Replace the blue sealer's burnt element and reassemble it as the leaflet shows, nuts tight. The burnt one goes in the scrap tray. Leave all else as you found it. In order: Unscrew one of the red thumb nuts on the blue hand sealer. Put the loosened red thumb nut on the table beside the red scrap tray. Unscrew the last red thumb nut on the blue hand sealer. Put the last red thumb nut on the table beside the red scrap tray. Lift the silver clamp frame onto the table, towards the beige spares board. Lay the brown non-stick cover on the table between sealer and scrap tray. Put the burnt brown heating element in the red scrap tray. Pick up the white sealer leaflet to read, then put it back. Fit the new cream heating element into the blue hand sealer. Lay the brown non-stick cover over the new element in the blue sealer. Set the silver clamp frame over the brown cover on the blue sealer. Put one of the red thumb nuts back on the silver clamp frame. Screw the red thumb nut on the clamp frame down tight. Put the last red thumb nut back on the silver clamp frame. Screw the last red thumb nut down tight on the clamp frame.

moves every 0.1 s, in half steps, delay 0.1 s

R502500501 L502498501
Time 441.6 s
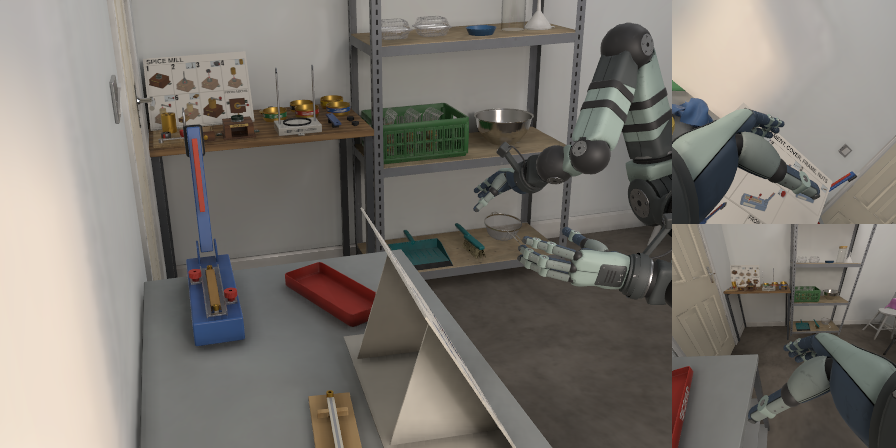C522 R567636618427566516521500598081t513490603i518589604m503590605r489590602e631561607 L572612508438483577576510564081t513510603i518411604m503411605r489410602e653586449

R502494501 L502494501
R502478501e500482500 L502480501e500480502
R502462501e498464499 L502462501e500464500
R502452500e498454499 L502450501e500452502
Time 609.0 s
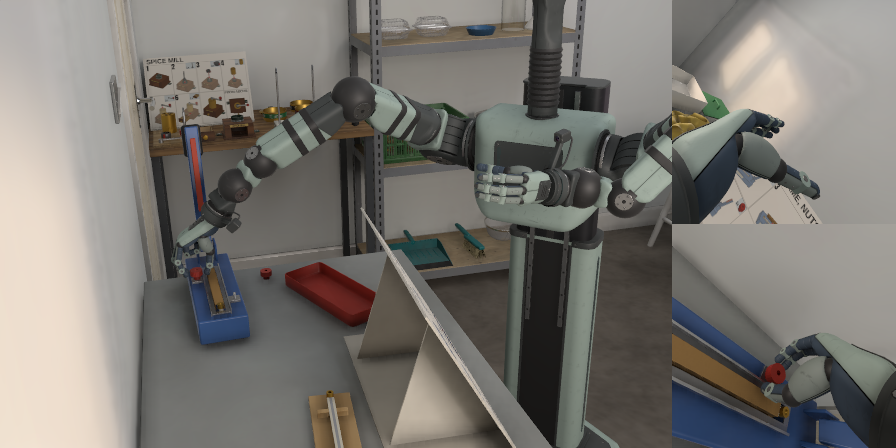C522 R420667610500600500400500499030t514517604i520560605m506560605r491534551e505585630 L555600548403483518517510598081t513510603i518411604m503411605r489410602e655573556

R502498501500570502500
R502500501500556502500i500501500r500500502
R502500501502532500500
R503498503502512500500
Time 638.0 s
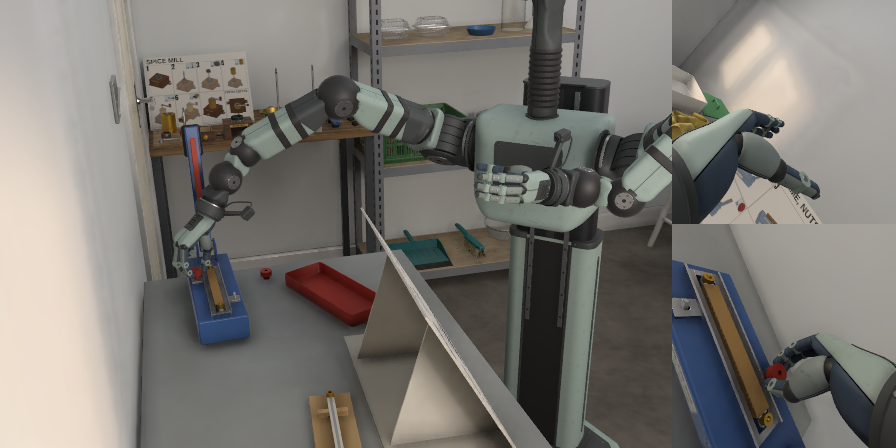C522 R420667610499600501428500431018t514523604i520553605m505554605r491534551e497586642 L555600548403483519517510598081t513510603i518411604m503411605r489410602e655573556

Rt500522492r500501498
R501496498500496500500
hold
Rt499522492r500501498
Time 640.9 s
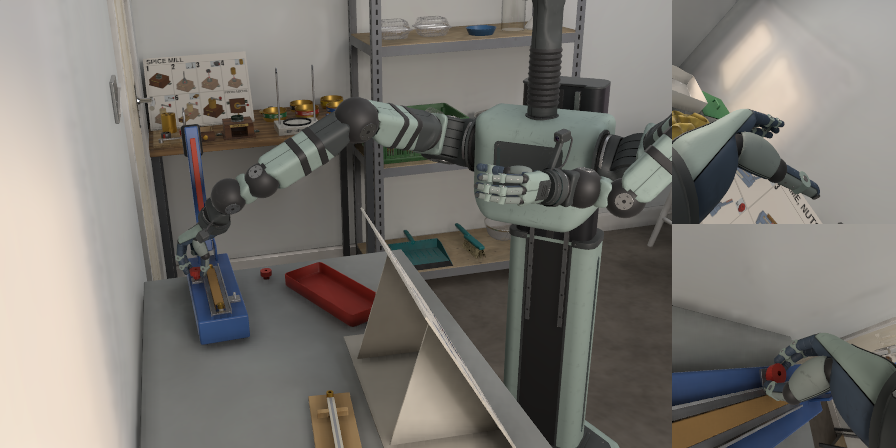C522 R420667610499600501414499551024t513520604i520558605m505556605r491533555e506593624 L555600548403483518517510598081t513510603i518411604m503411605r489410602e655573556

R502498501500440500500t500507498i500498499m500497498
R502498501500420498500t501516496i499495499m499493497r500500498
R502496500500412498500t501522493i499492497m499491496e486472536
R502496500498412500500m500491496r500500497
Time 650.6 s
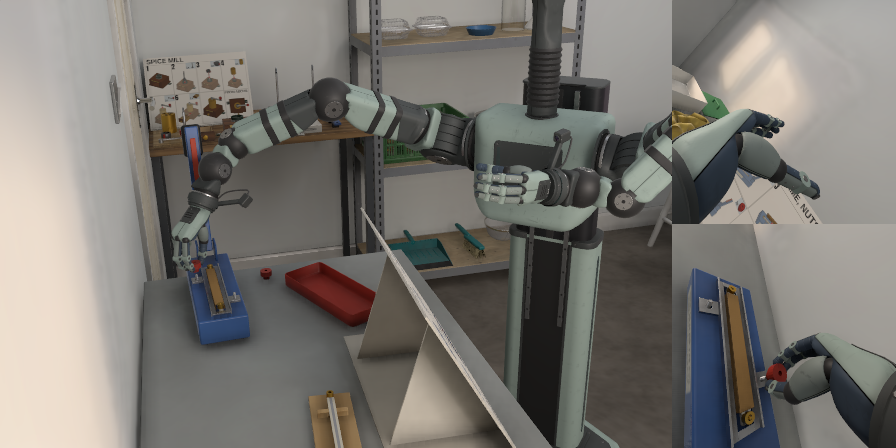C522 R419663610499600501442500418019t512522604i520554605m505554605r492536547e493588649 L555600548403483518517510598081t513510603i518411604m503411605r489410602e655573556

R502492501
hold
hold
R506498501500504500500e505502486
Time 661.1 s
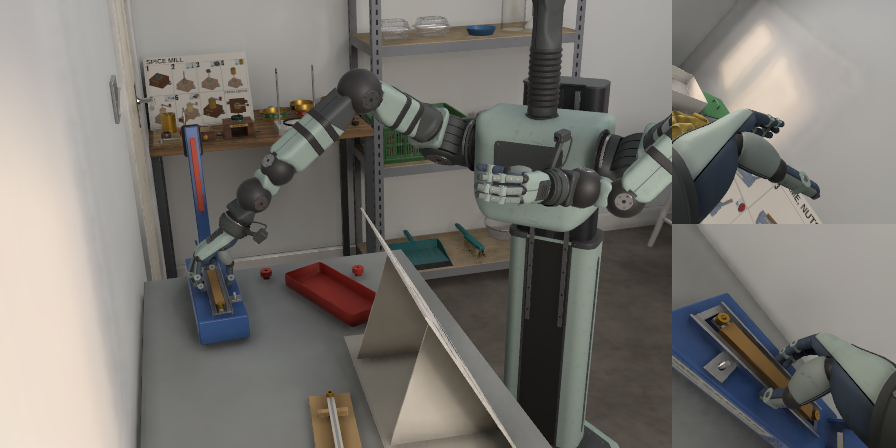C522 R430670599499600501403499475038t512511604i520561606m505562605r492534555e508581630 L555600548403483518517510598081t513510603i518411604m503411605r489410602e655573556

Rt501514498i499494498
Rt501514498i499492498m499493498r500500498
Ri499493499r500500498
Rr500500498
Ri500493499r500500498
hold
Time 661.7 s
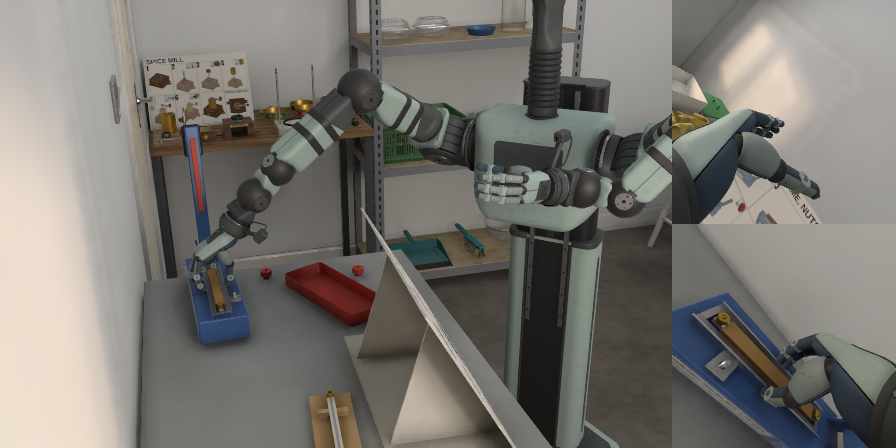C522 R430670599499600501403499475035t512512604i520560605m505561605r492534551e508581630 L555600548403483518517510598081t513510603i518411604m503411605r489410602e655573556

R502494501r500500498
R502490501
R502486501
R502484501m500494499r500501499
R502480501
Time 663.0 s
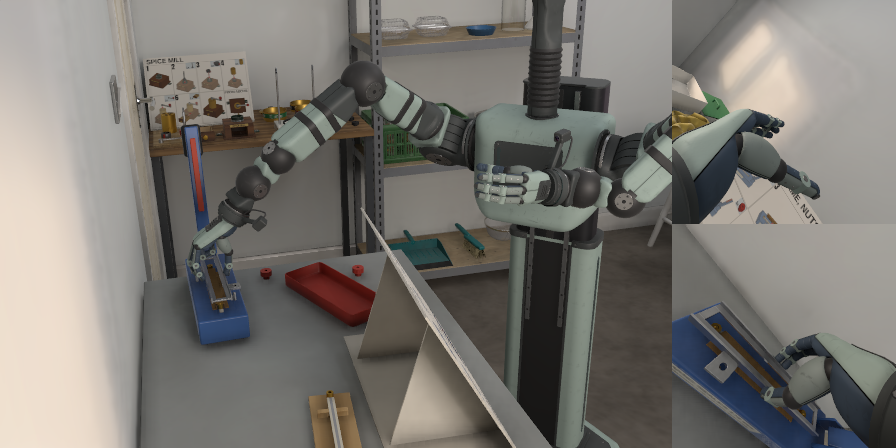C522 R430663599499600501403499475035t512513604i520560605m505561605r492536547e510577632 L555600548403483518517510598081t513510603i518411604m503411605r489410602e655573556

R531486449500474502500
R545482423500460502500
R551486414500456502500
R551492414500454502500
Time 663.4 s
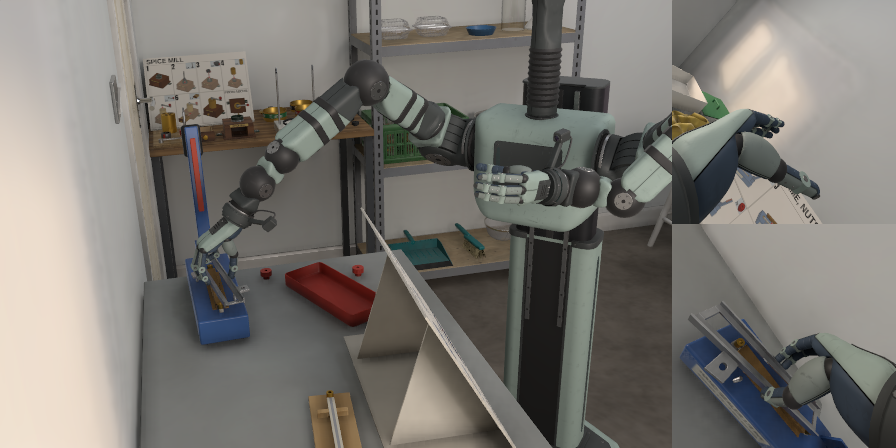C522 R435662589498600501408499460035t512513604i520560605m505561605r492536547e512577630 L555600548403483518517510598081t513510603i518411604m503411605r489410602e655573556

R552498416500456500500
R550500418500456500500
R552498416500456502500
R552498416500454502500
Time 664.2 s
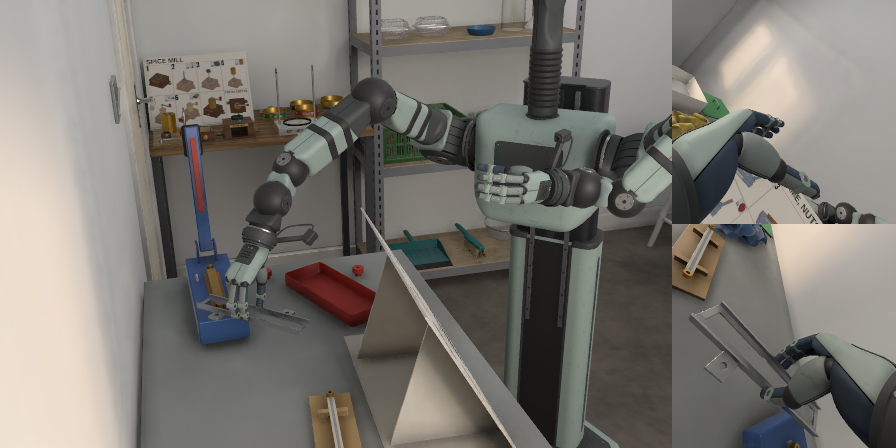C522 R456662553496600501453499412035t512513604i520560606m505561605r492536547e514585621 L555600548403483518517510598081t513510603i518411604m503411605r489410602e655573556

R518576473500450500500
R505580495498464500500
R501564504498482500500
R503540503
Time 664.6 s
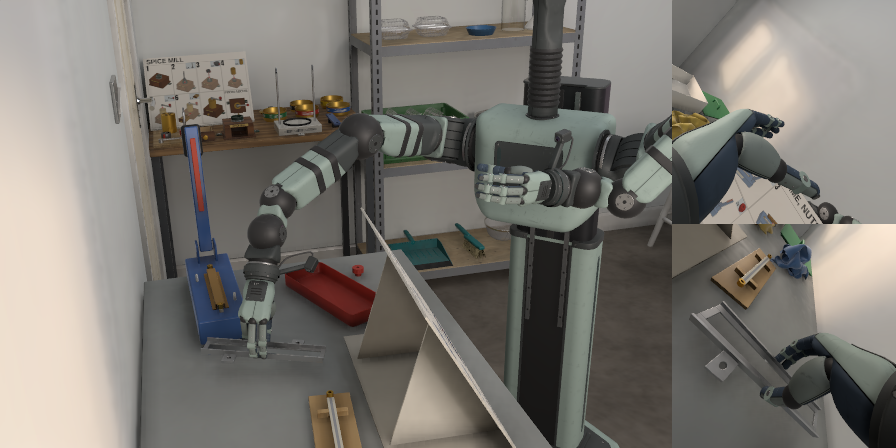C522 R461677545495600500486500401035t512513604i520560606m505561605r492536547e507603619 L555600548403483518517509598081t513510603i518411604m503411605r489410602e655573556

R503526503
R503516503
R500510502
R502506501
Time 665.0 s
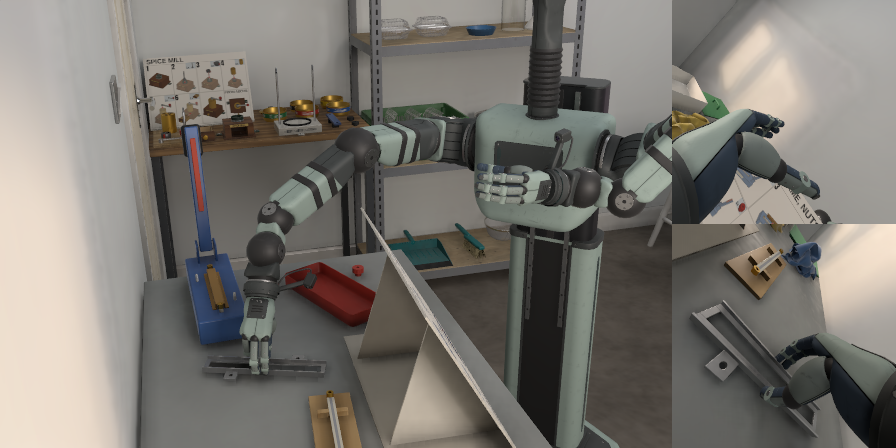C522 R461684545495600499488499401035t512513604i520560606m505561605r492536547e505608619 L555600548403483518517510598081t513510603i518411604m503411605r489410602e655573556

hold
hold
R502498501500500500500
hold
hold
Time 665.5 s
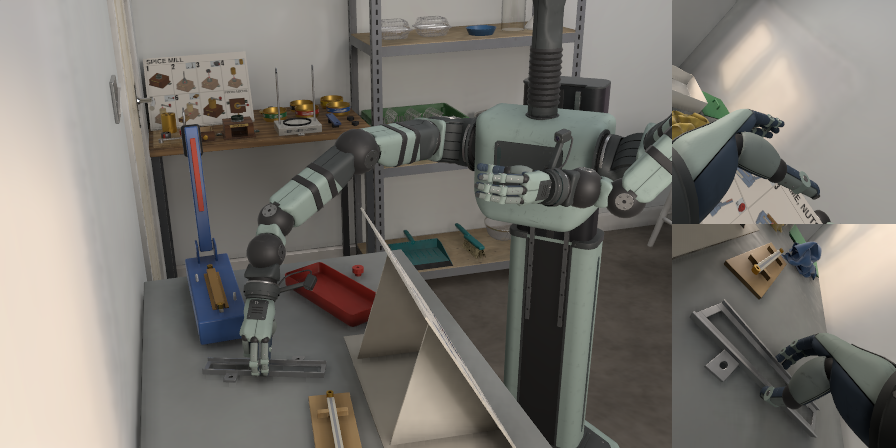C522 R461684544495600499488499401035t512513604i520560606m505561605r492536547e505609619 L555600548403483518517510598081t513510603i518411604m503411605r489410602e655573556

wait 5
Rt501513499m500494498
Rt500506499i500497499m500497499
Rt500500499i500501500m500500501
Rt500499500m500501500
Ri500501500
Rt500499500i500501500m500501499
Ri500502500m500502500
Rt500495500i500505500m500506500r500500501
Ri500509500m500508500r500499504
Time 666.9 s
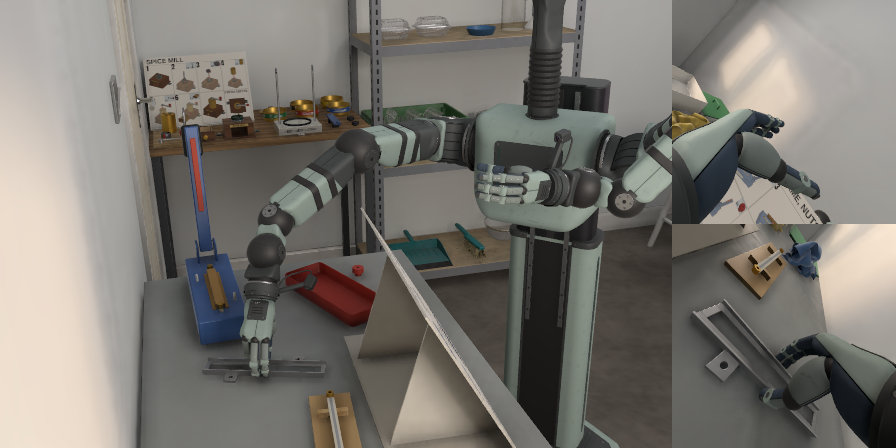C522 R461684544495600499488499401040t512510604i520562606m505563605r492536547e505609619 L555600548403483518517510598081t513510603i518411604m503411605r489410602e655573556

Ri500507500r500499504
Rt501500500r500499505
Rt501502500r500499504
Rr500499503
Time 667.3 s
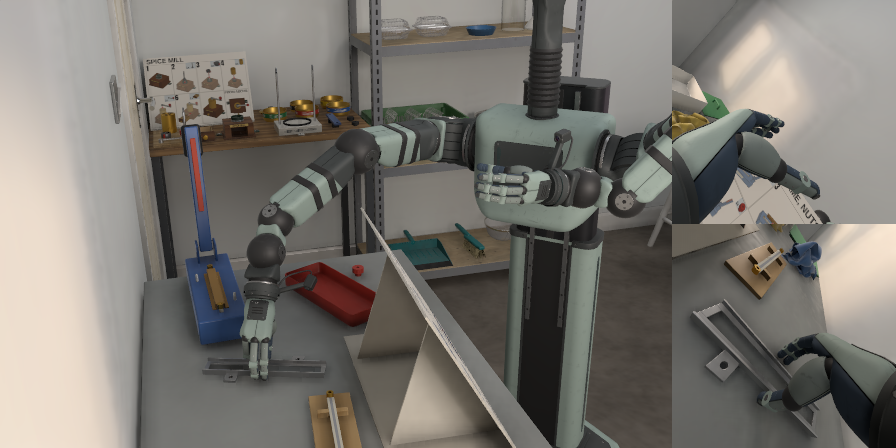C522 R461684544495600499488499401052t512506604i520571606m505570605r492535552e505609619 L555600548403483518517510598081t513510603i518411604m503411605r489410602e655573556

R501494504r500500502
R501490504r500500501
R503482503r500500501
R503470503
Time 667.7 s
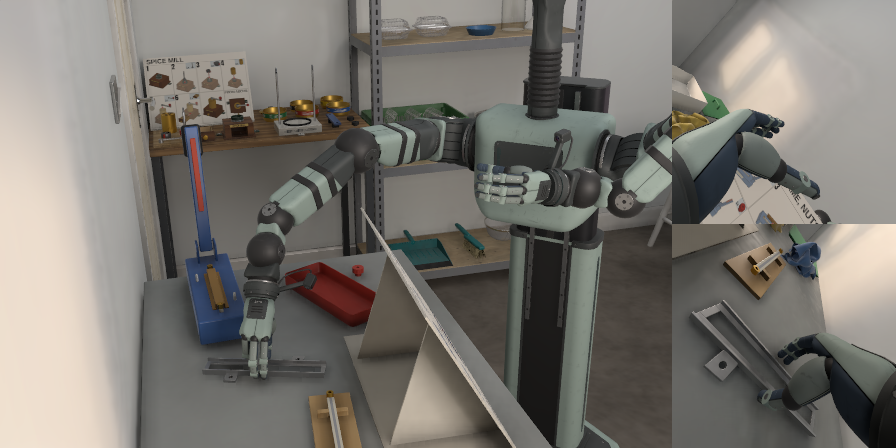C522 R460683545495600499488499401051t513508604i520571606m505571605r492534555e505608619 L555600548403483518517510598081t513510603i518411604m503411605r489410602e655573556

R503444503500512500500
R501418504500530498500
R491414523500544498500
R475432551500554500500
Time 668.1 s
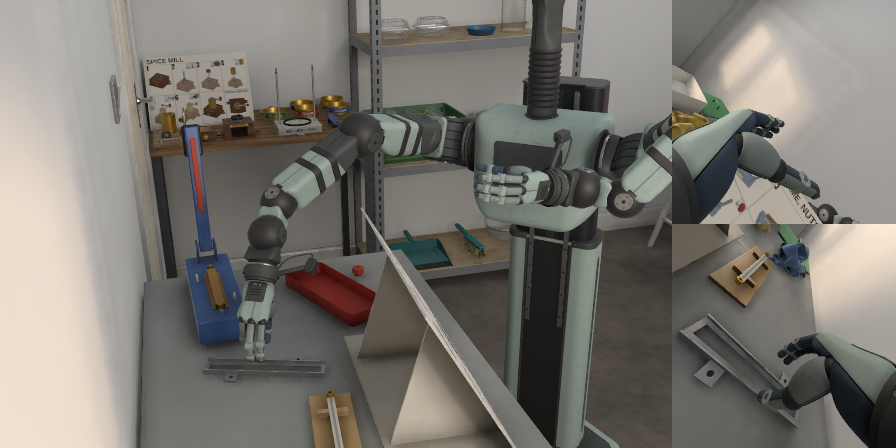C522 R460673545495600499479498402050t513508604i520571606m505571605r492534555e509598619 L555600548403483518517510598081t513510603i518411604m503411605r489410602e655573556

R462460573500554500500
R454480583500550498500
R451494588500546498500
R454498589500544498500
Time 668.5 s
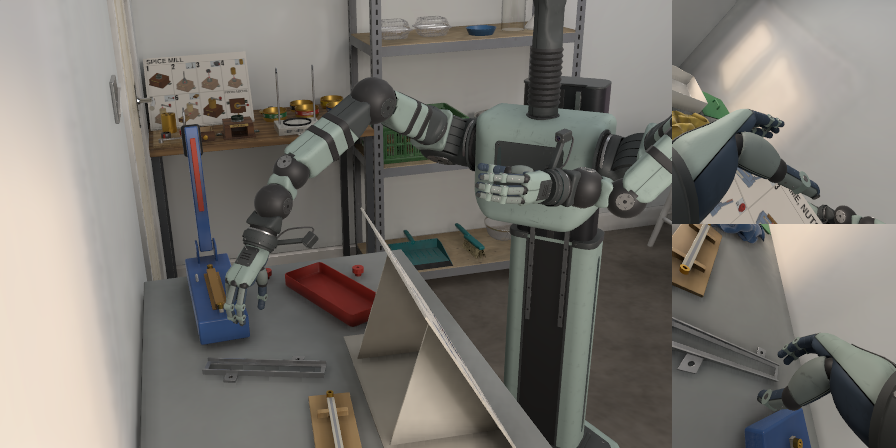C522 R453663558496600500444498417050t513508604i520571606m505571605r492534555e514583623 L555600548403483518517510598081t513510603i518411604m503411605r489410602e655573556

R454498589500544500500
R453496587500544500500
R453496587500544500500
R453498587500544498500
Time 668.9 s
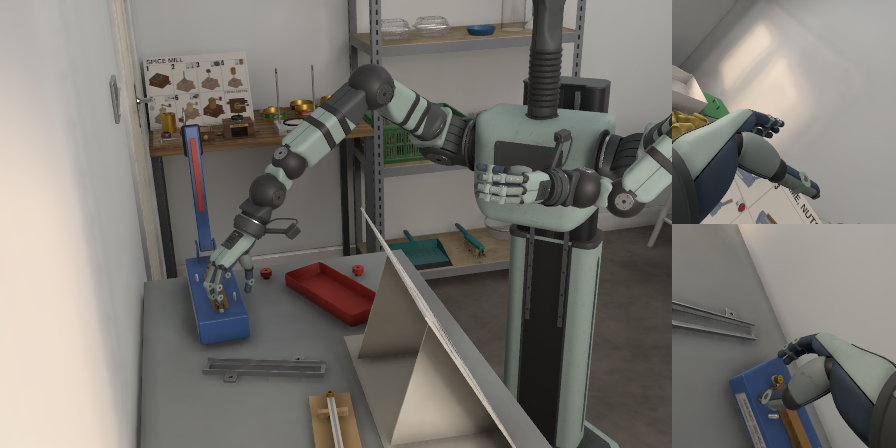C522 R443663577497600501420498440050t513508604i520571606m505571605r492534555e513578628 L555600548403483518517510598081t513510603i518411604m503411605r489410602e655573556

R454498589500544498500
R454498589500544498500
R466498566500532500500
R487498530500516500500
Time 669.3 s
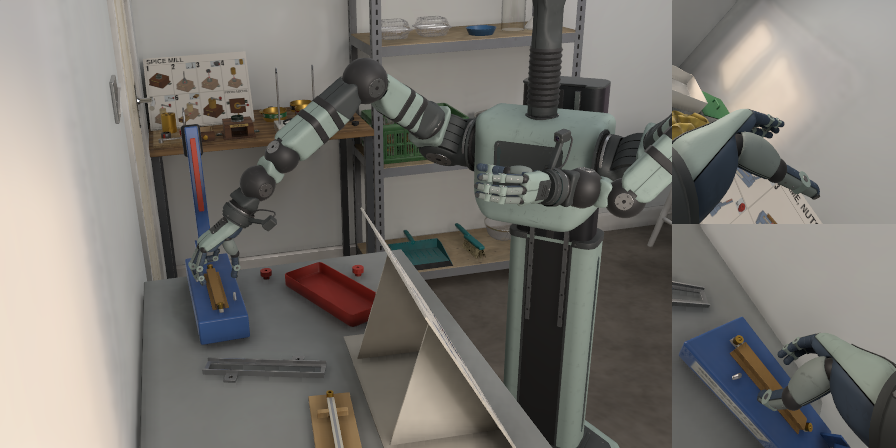C522 R433662595499600501405499468050t513508604i520571606m505571605r492534555e510576633 L555600548403483518517510598081t513510603i518411604m503411605r489410602e655573556

R499498506
hold
Rt500501500
R502506501t500505500i500497500m500496500
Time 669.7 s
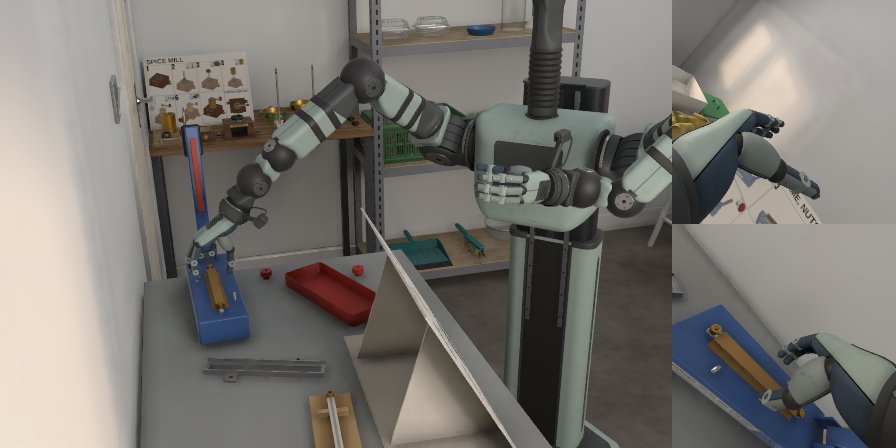C522 R431662599499600501403499475050t513508604i520571606m505571605r492534555e510576633 L555600548403483518517510598081t513510603i518411604m503411605r489410602e655573556

R500518502t500506500i500493500m500493500
R500526502i500490500m500495500
R500526502t500504500i500495500m500495500
R502520501t500504500i500496500m500495500
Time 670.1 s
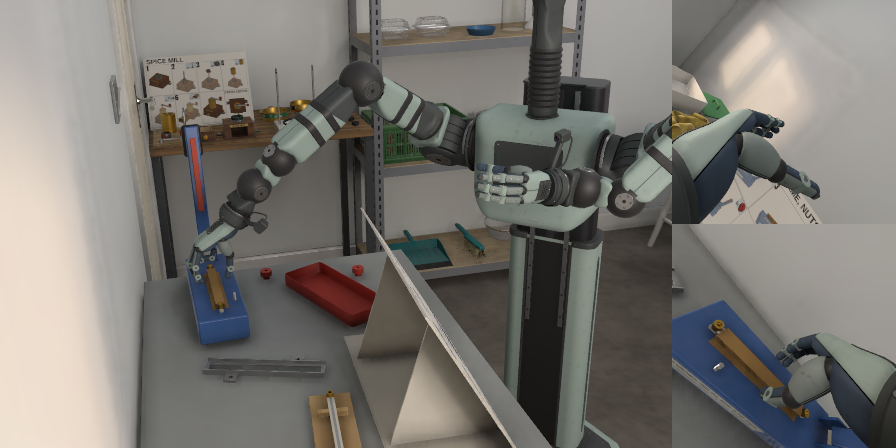C522 R431666599499600501403499475039t513513604i520564606m505565605r492534555e509578633 L555600548403483518517510598081t513510603i518411604m503411605r489410602e655573556

R502514501t500504500
R502506501t500504500
Ri500497499m500498499
Rt500507499i499495499m500496499r500500498
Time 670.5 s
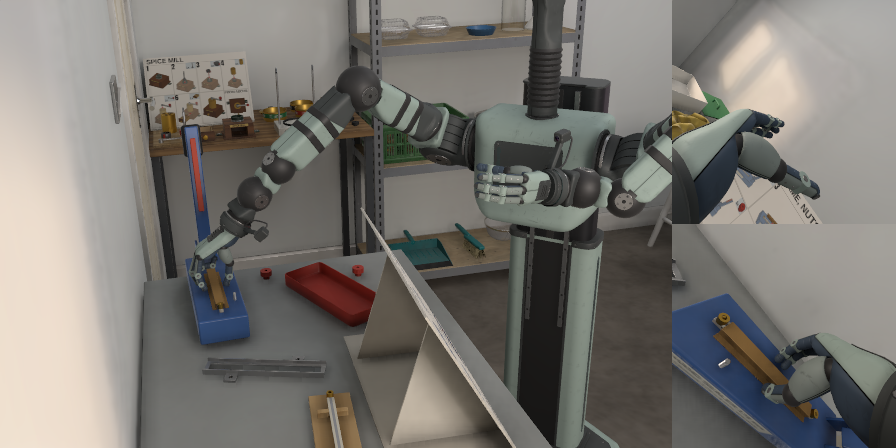C522 R431669599499600501403499475031t513517604i520561606m505560605r492534555e508580632 L555600548403483518517510598081t513510603i518411604m503411605r489410602e655573556

Rt499500500i499500500m500499500r500499500
Ri500501500r500500501
Rt500501501i501498501m500498501r500500501
Rt500504500i501496500m500495500
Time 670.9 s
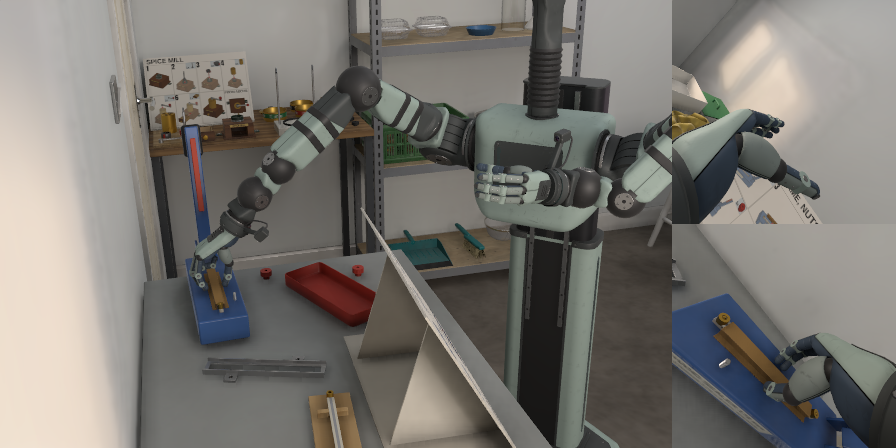C522 R431669599499600501403499475027t512519604i520559605m505559605r492533556e508580632 L555600548403483518517510598081t513510603i518411604m503411605r489410602e655573556

Rt500505500i500495500m500495500
Rt500505500i500494500m500494500
Rt500504500i500495500m500495500
Rt500502500i500494500m500497500
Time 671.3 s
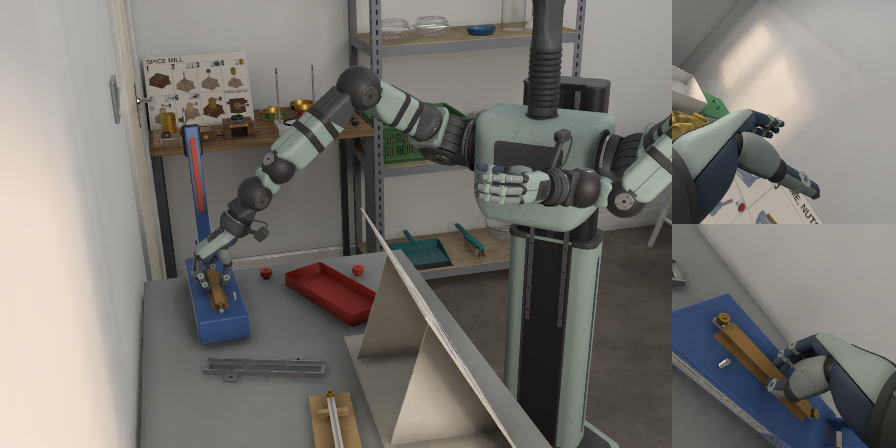C522 R431669599499600501403499475016t513524605i520553606m505553606r492534556e508580632 L555600548403483518517510598081t513510603i518411604m503411605r489410602e655573556

Rt500503499i499498499m500498499
Rt501508498i499497499m500497498r500500499
Rt501513496i499496498m500495497r500500497
Ri499495498
Rt501512497i499494498m500494498r500500497
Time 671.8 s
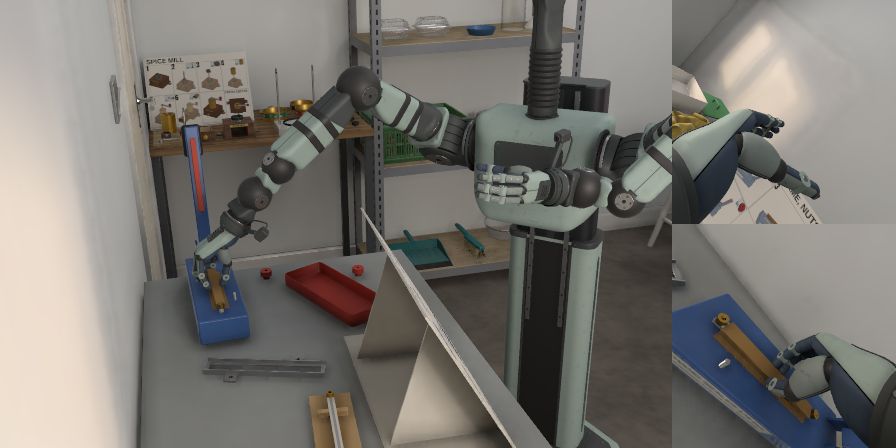C522 R431669599499600501403499475014t513525604i520551605m505551605r492534554e508580632 L555600548403483518517510598081t513510603i518411604m503411605r489410602e655573556

hold
Rr500500498
Rr500500498
hold
R502498501r500500498
R502494501
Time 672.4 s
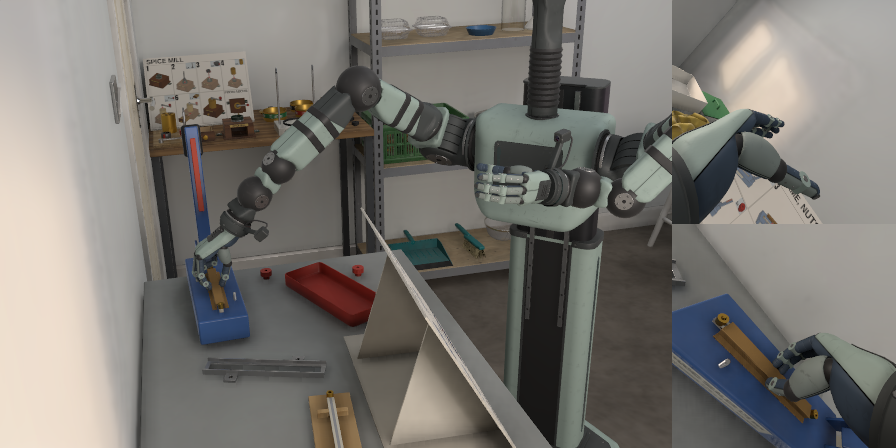C522 R431669599499600501403499475013t513525604i520551605m506551605r492534550e508580632 L555600548403483518517510598081t513510603i518411604m503411605r489410602e655573556

R502490501
R502488501t501510497m499495498r500501499
R502486501t500505499
R502482501t500506498r500501499
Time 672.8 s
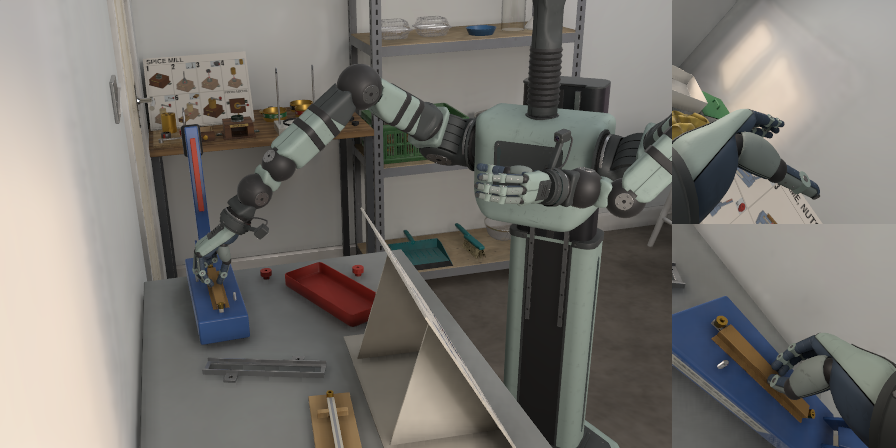C522 R431667599499600501403499475006t513530603i519547604m505549605r492534548e508579632 L555600548403483518517510598081t513510603i518411604m503411605r489410602e655573556

R502478501t501507498i500497499m500496498r500501499
R502476501m500495498
R502480500r500501499
hold
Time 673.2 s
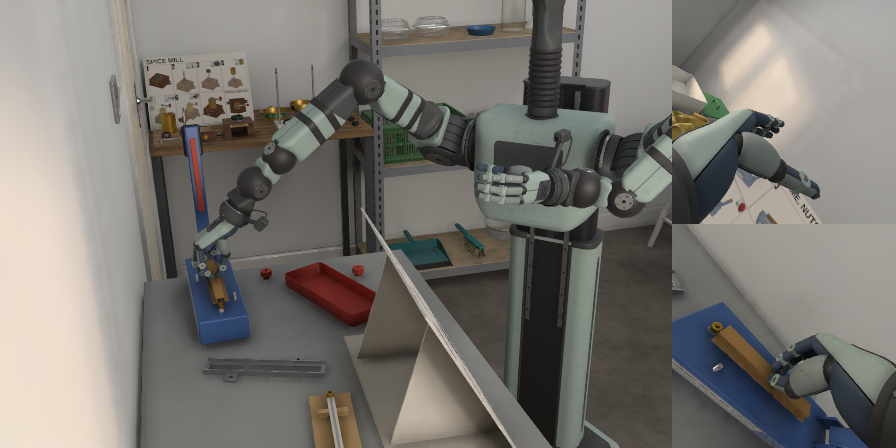C522 R431663599499600501403499475004t513531603i519545603m505550605r492535547e509577633 L555600548403483518517510598081t513510603i518411604m503411605r489410602e655573556

hold
R500498502
hold
R527490502
R566476501499500502500
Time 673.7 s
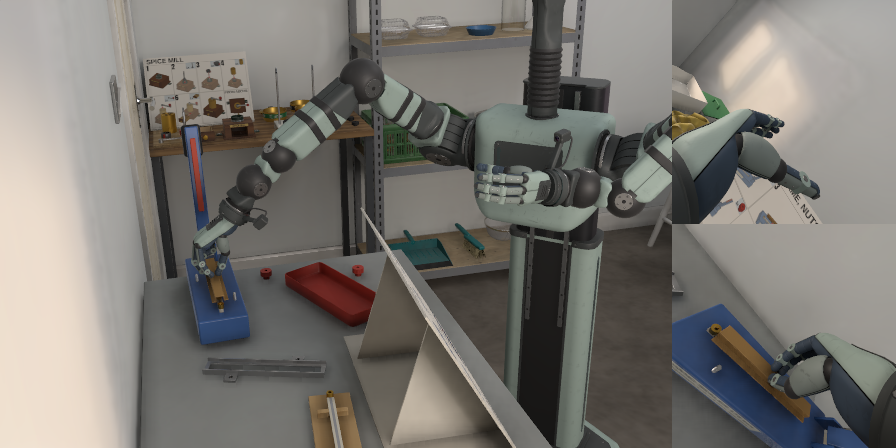C522 R431663599499600501403499475004t513531603i519544603m505550605r492536547e510576633 L555600548403483518517510598081t513510603i518411604m503411605r489410602e655573556

R597474499497500503500
R609484499497502503500e571454489
R607506499e568470482
R600526499498502500500
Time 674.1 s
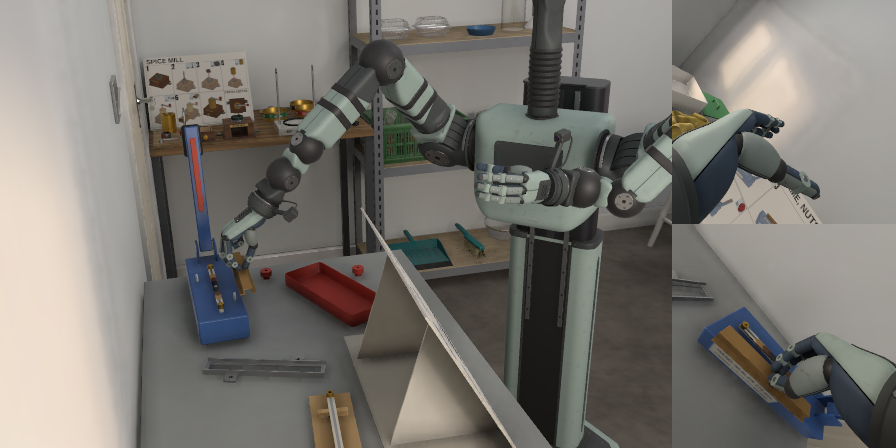C522 R448659599497600499403497475004t513531603i519544603m505550605r492536547e521567633 L555600548403483518517510598081t513510603i518411604m503411605r489410602e655573556

R572554501498502500500
R538582503498502500500
R511586504498502500500
R502566501
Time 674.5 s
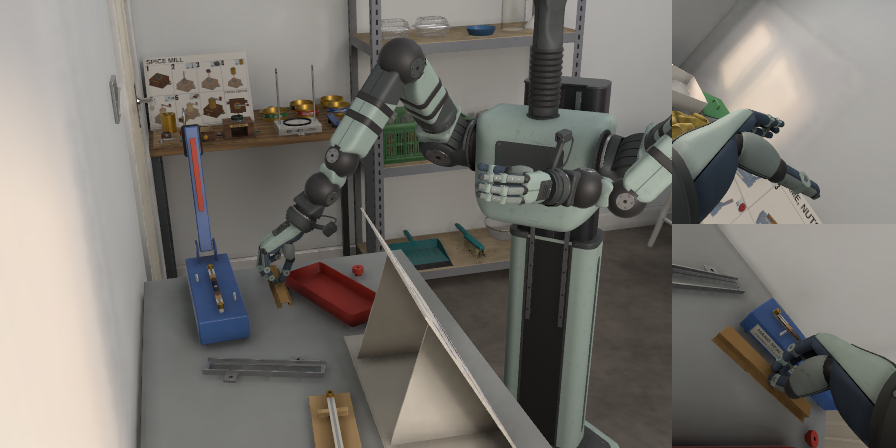C522 R463670598496600498403495477004t513531603i519544603m505550605r492536547e527568627 L556600548403483518517510598081t513510603i518411604m503411605r489410602e655573556

R500540502
R501526504
R501516504
R500510502
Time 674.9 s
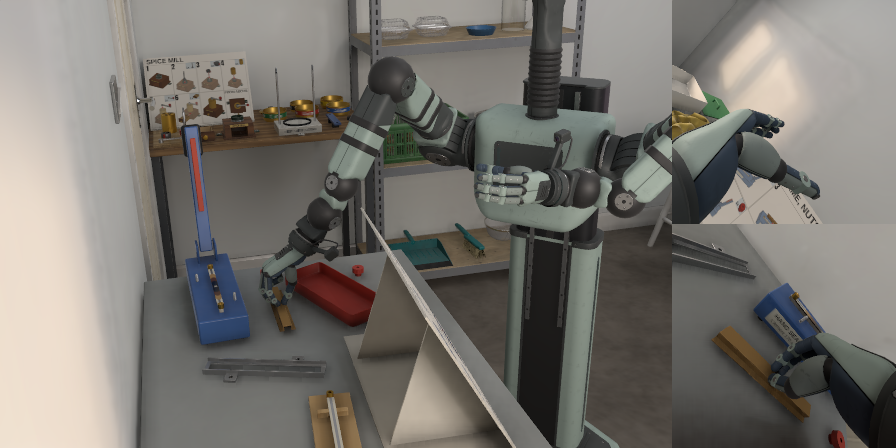C522 R463681598496600497403495477004t513531603i519544603m505550605r492536547e523575622 L555600548403483518517510598081t513510603i518411604m503411605r489410602e655573556

R500506502
hold
hold
hold
Rt500501499i500504501m500499499r500499502
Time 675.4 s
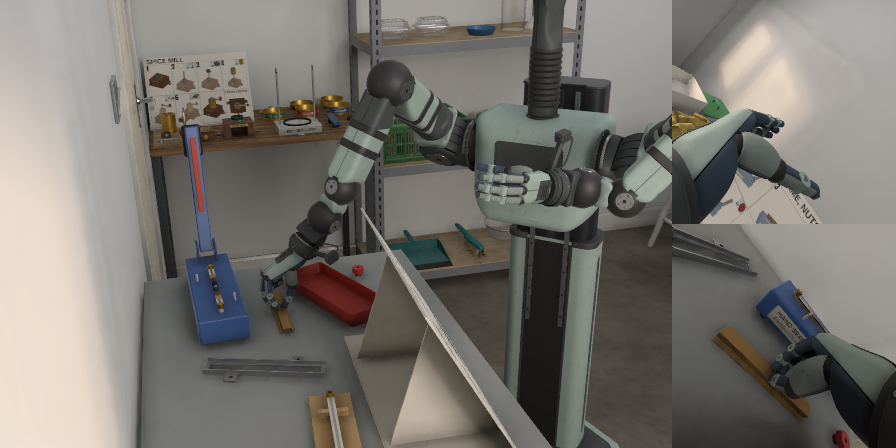C522 R463682598496600497403495477004t513531603i519544603m505550605r492536547e523576622 L555600548403483518517510598081t513510603i518411604m503411605r489410602e655573556

Rt500493501i501511502m500505500r500498505
Rt500489501i501514502m500509500r500498506
Rt500488501i501513501m500509500r500498506
Ri500506500m500505500r500500504
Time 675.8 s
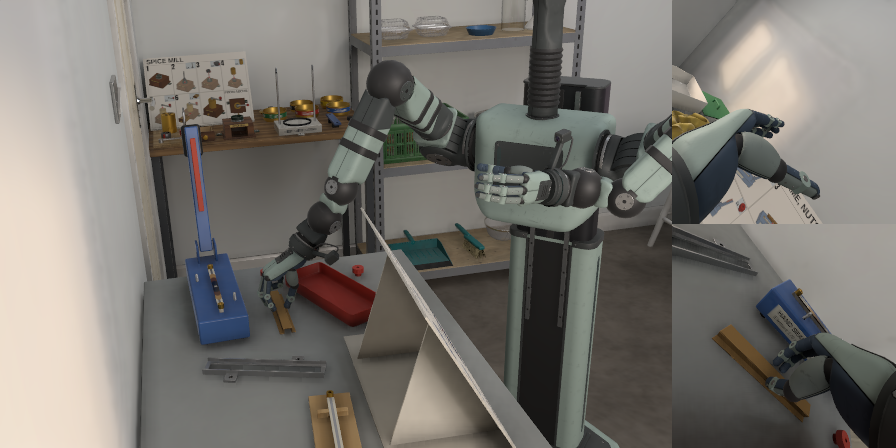C522 R463683598496600497403495477020t513524604i520556605m505556605r492534552e523576622 L555600548403483518517510598081t513510603i518411604m503411605r489410602e655573556

Rt500497500
hold
hold
R502490500
R502482500
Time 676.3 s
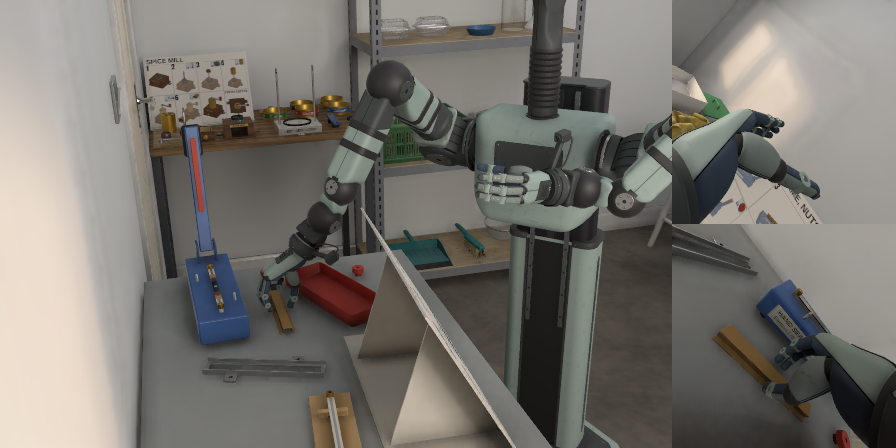C522 R463682598496600497403495477028t513519604i520560605m505559605r492534555e523576622 L555600548403483518517510598081t513510603i518411604m503411605r489410602e655573556

R502472501
R500458502
R496430501
R486412501502498500500
